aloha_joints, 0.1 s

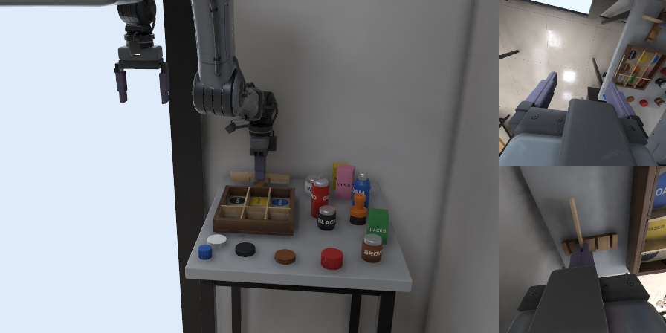R joints 11 -2 7 68 13 -78 72, 477 -294 34, 1 0 -100, -100 3 -1, 3. L joints 111 -8 -130 114 -43 4 -154, 320 -21 288, 0 0 -100, 0 -100 0, 94. Torso joints 652. Base. Camera -831 -408 555, 93 10 -35, 11 -99 0
[1.944, -0.137, -2.266, 1.986, -0.755, 0.075, -2.693, 1.00, 0.189, -0.027, 0.127, 1.180, 0.226, -1.353, 1.261, 0.03, 0.652, 0.000, 0.000, 0.000]

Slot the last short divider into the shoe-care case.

[1.944, -0.137, -2.265, 1.988, -0.755, 0.074, -2.692, 1.00, 0.120, -0.024, 0.112, 1.314, 0.244, -1.422, 1.252, 0.00, 0.652, 0.000, 0.000, 0.000]
